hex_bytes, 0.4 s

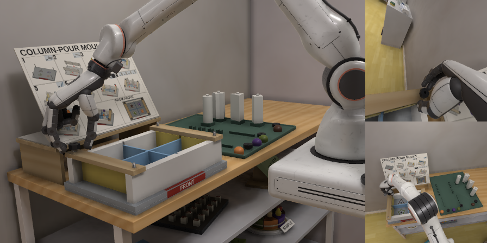R -295 299 1042, 0 100 1, -97 0 -24, 42, tips 22 35 177, 33 98 178, 9 98 178, -14 57 94, -31 56 84. Base. Camera 426, -1 23 97, 100 4 0

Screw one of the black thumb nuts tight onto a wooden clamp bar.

8058027F77F87F8210B04800800800800800800800800800800800800800800800800800800
